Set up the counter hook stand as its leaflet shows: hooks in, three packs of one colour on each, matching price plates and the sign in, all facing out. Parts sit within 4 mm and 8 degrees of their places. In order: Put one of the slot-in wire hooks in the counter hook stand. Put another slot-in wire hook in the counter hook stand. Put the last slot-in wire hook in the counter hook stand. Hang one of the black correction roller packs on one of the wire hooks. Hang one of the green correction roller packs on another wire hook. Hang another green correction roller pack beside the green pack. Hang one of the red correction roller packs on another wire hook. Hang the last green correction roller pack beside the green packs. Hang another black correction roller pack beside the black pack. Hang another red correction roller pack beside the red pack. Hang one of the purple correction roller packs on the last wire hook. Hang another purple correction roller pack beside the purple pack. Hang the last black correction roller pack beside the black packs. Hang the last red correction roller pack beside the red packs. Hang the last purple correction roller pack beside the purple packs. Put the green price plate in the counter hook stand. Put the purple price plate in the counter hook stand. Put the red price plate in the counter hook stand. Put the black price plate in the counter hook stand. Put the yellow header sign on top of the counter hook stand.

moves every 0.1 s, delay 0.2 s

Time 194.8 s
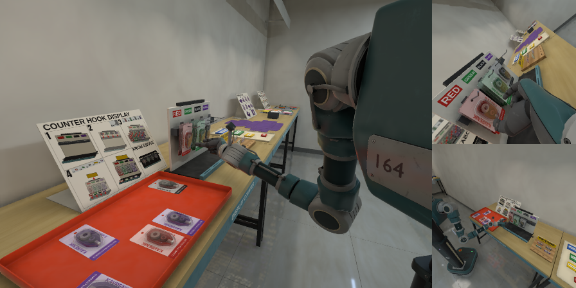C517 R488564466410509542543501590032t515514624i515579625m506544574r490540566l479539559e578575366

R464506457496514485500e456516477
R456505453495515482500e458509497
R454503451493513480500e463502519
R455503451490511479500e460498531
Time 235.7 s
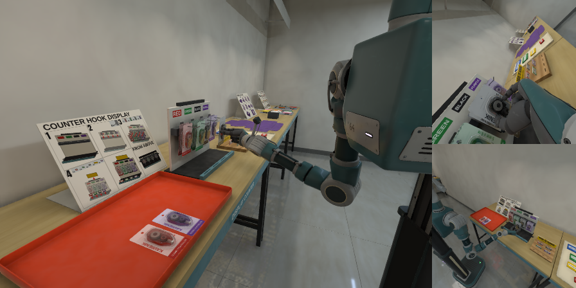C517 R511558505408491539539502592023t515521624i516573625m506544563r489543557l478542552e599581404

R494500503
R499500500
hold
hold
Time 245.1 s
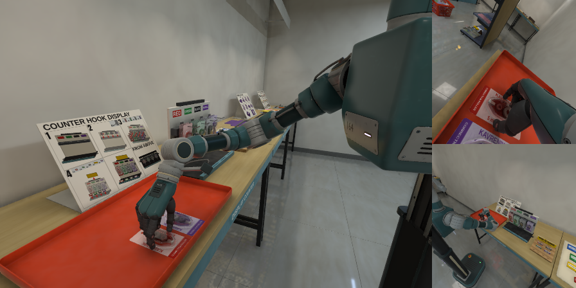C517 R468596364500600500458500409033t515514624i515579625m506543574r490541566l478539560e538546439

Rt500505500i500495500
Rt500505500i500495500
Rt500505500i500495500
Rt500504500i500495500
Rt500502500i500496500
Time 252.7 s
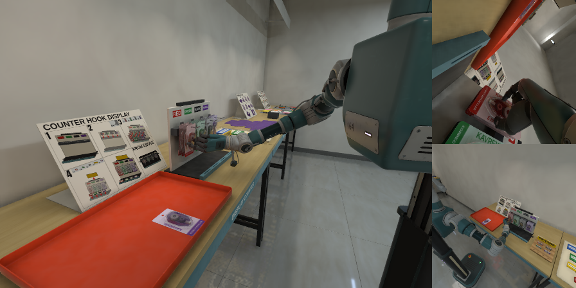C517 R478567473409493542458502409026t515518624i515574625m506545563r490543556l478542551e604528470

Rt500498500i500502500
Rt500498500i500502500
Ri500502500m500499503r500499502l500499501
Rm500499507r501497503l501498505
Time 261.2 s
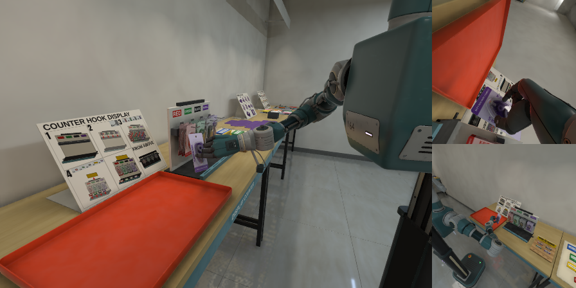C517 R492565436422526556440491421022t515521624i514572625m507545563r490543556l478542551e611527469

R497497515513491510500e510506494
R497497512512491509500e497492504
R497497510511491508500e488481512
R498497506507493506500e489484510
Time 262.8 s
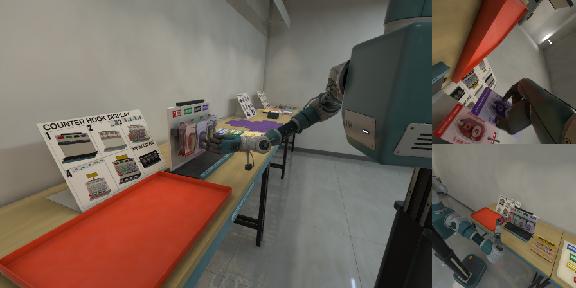C517 R493562456409492542458500409022t514521624i514572625m507545563r490543556l478542551e618525480

B489453501
B488451501
B487449501
B486448501
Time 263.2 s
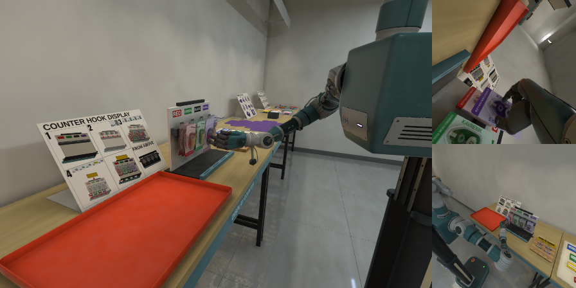C517 R501562472409492542458500409022t514521624i514572625m507545563r490543556l478542551e626525498

B487447501
B487448501
B487449500
B487452501
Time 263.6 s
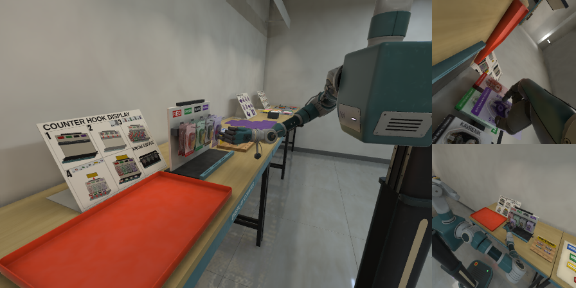C517 R510562492409492541459500409022t514521624i514572625m507545563r490543556l478542551e635525518

B489454501
B490458501
B491463500
B491468500
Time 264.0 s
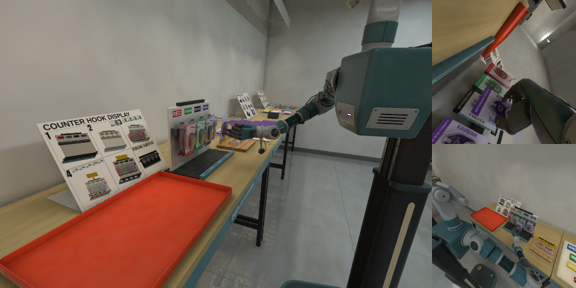C517 R519562510409492541459500409022t514521624i514572625m507545563r490543556l478542551e643525536

B493473500
B495479501
B497486501
B498493500
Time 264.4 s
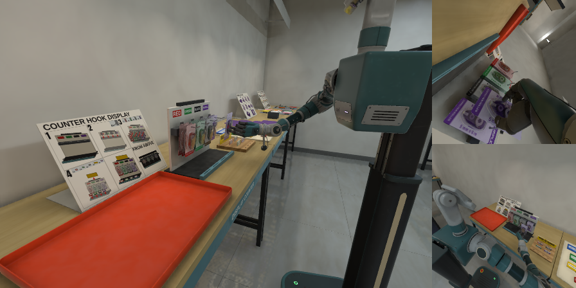C517 R524562522409492541459500409022t514521624i514572625m507545563r490543556l478542551e648525547

hold
hold
hold
hold
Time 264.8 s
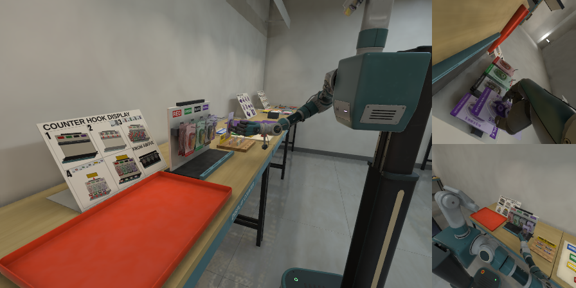C517 R525562524409492541459500409022t514521624i514572625m507545563r490543556l478542551e649525548

hold
R498501503
R494501506
R490501507
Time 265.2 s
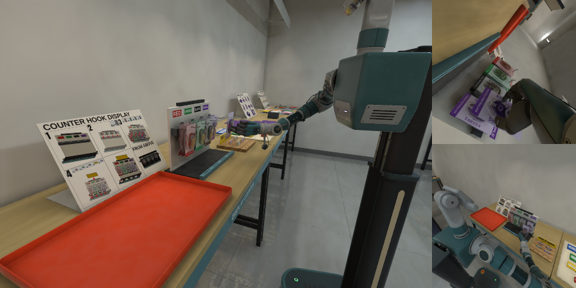C517 R525562524409492541459500409022t514521624i514572625m507545563r490543556l478542551e649525548

R488500506
R492500503
hold
hold
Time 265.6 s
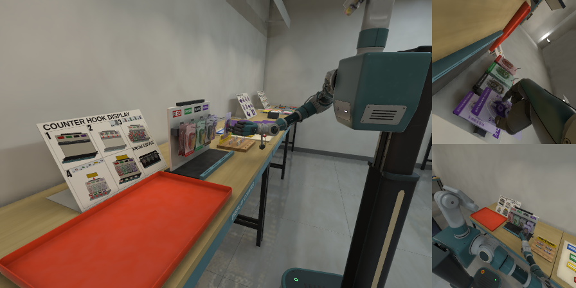C517 R521562528409492541459500409022t514521624i514572625m507545563r490543556l478542551e646527548

hold
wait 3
R497503500499500499500
R494507502
R493507503499500499500
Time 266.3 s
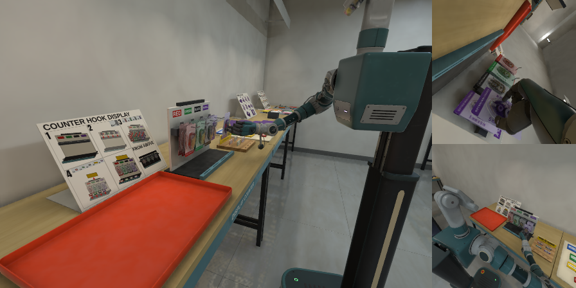C517 R520563528409492541459500409022t514521624i514572625m507545563r490543556l478542551e646528548

R494505502
R494503501
R495502501
R497501500
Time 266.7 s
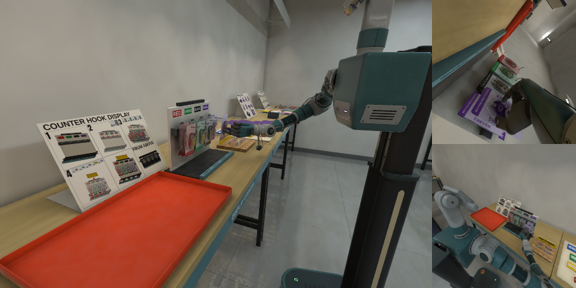C517 R517566529409494541459500409022t514521624i514572625m507545563r490543556l478542551e643531548

hold
hold
R501499499
hold
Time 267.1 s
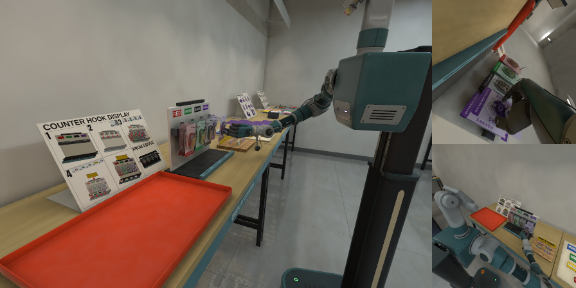C517 R516566529409494541459500409022t514521624i514572625m507545563r490543556l478542551e642531547

R498501501
R494503502
R491503504
R489502505
R487500506500500499500t502520495
R487499506
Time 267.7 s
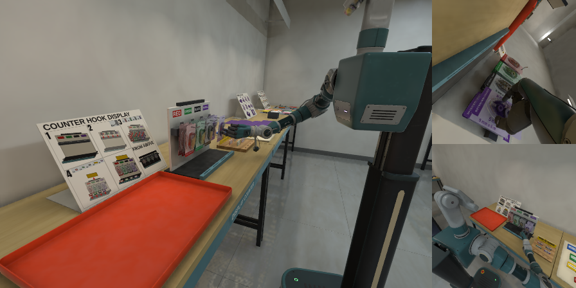C517 R513567531409494541459500409022t514521624i514572625m507545563r490543556l478542551e639533547

R490500504
R494502502
hold
R500500499
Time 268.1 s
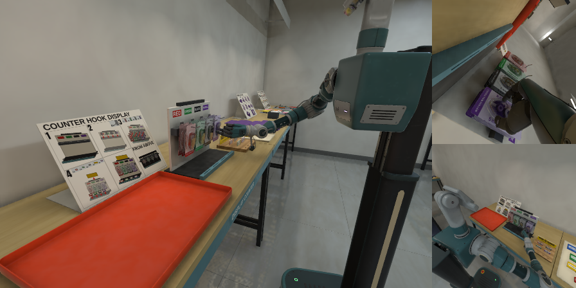C517 R508568533409495541459500409022t515521624i514572625m507545563r490543556l478542551e636534547

hold
hold
hold
Rt501510498i502489498
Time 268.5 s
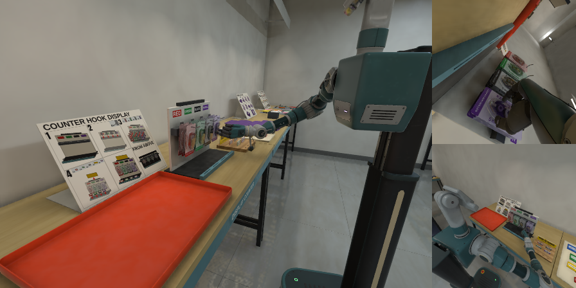C517 R507568534409495541459500409022t514521624i514572625m507545563r490543556l478542551e635535547

Rt501500500i500499500
Rt500499500i500501500
Rt500499500i500502500
Rt500499500i500502500
Rt500498500i500502500
Rt500496500i500503500
Rt500497500m500499504r500499502l500499501
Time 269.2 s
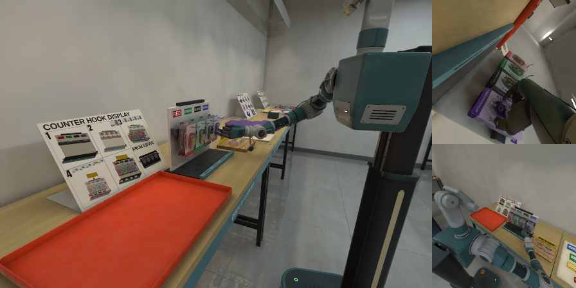C517 R507568534409495541459500409026t514518624i514575625m507545563r490543556l478542551e635535547

Ri501502500m500500506r500498506l501498505
Rt501500500m500500506r500499504l500499503
Rm500500506r500497504l501499506
Rm500499505r500498504
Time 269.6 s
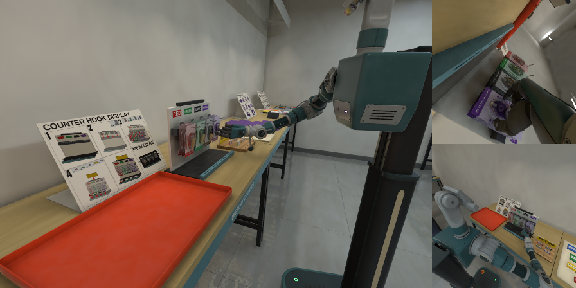C517 R507568534409495541459500409030t514516624i515578625m507544568r490542560l478540555e635535547

hold
Rm500500502
Rr500500502l500500501
R506499496
R516500491
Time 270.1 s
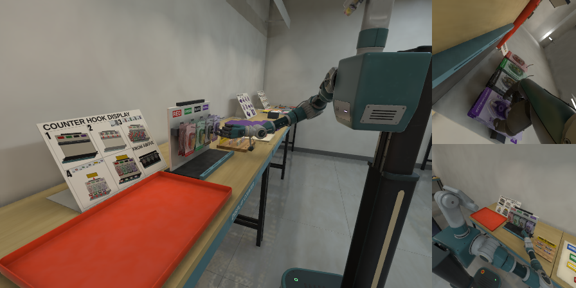C517 R507568534409495541459500409030t515516624i515578625m507543573r490539564l479540559e635535547

R528501485r500501501
R538501480e527487500
R539501480e527485500
R533501482500500500500e521486500
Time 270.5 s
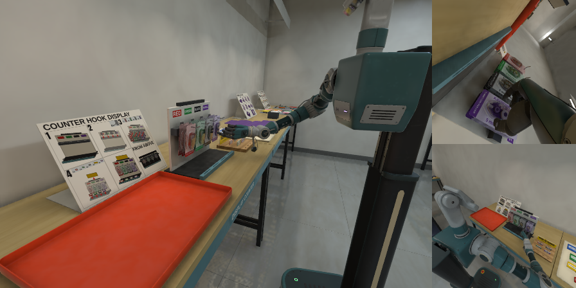C517 R515569530409495541459500409030t515516624i515578625m507544574r490540566l478540559e643531547

R522500488
R510499494
hold
hold
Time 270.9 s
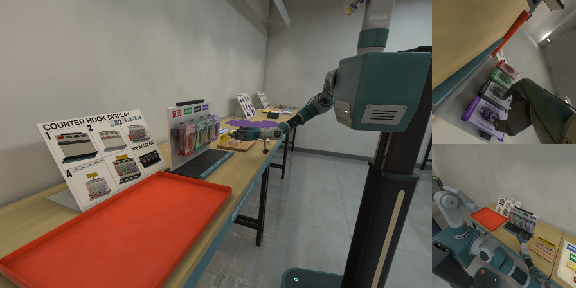C517 R528569524409495541459500409030t515516624i515578625m507544574r490540566l478540559e649527548

hold
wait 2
Rt500497501i501504501m499500505
Rt500488501i503512501m499502521
Rt500479501i505522500m498523542
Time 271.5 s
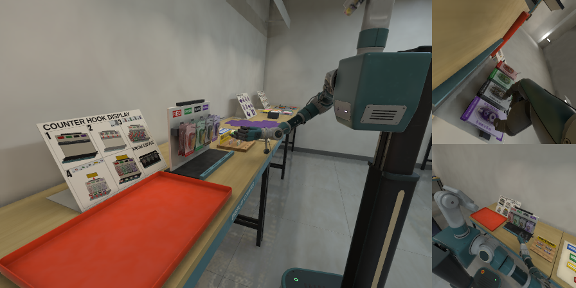C517 R527569524409495541459500409030t515516624i515578625m506544574r490540566l478540559e649527548

Rt500477498i506521498m500555543
Rt500483497i506512498m501553527
Ri504507498m502536508
Rm501517500
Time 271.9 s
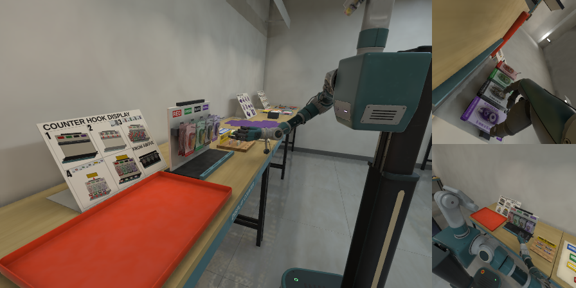C517 R527569524409495541459500409082t515493624i521601625m505580623r490540566l478540559e649527548

hold
hold
hold
hold
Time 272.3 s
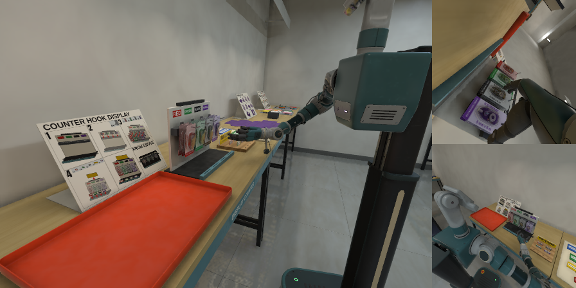C517 R527569524409495541459500409096t515487623i524606624m506606625r490540566l478540559e649527548

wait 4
R501499499500501500500t500503501i500498501m500499500
R503498503496505500500t500512502i500490501m500493500
R505497509491511501500t500518501i500484501m500488500
R507495515487517502500t500515501m500487500
R509494520483522502500t500511500i500490500m500487500
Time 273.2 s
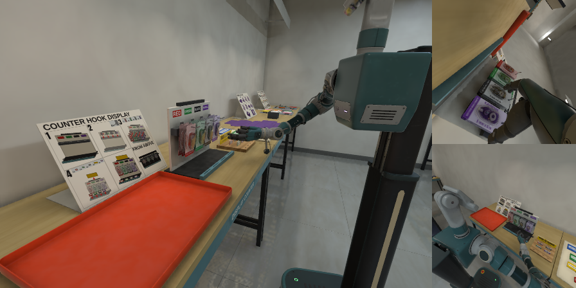C517 R528569526411497545455496411091t515495624i524599626m506602625r490540566l478540559e651529546

R510493524480526501500t500512500i500488500m500488500e521534470
R510493526478528501500t500513500i500488500m500488500e512529475
R509495527477529500500t500511500i500488500m500488500e499519487
R507498527475530499500t500510500i500488500m500488500e489514496
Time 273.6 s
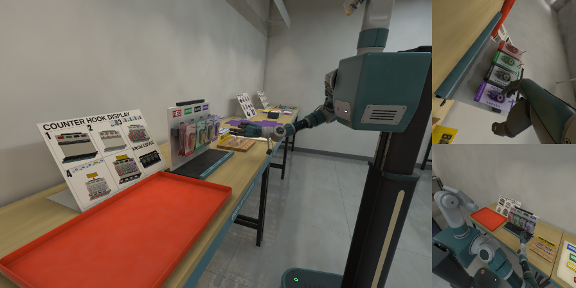C517 R532567536430511570430476433057t515512624i524582625m506585625r490540566l478540559e659542535

R506501527475531497500t500509500i500488500m500488500e480513501
R505504526474531495500t500509500i500495500m500489500e474514502
R505507525473529493500t500503500i500495500m500495500e469514502
R504509524472528493500t500504500m500496500e466514501
